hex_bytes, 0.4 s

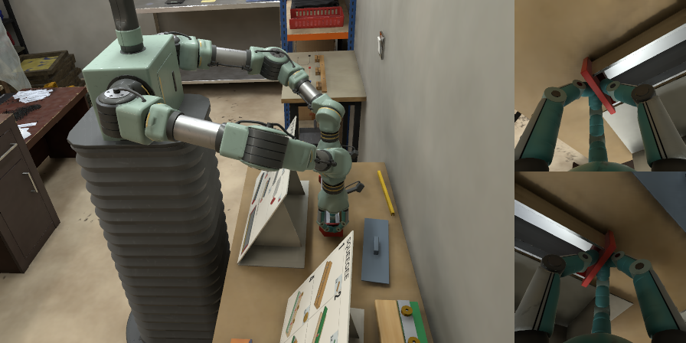R 165 868 953, 3 100 5, -11 5 -99, 3, tips 0 -10 145, 4 8 146, -6 8 143. L 189 869 1201, 0 100 -10, -10 -9 -99, 5, tips 0 8 145, 5 -10 144, -5 -11 143. Base. Camera 909, -4 56 82, 100 7 0

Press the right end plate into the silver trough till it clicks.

800800800800800800D878008008008008008008008008008047F27F8800800800DDC800800800800800800800800800800800800
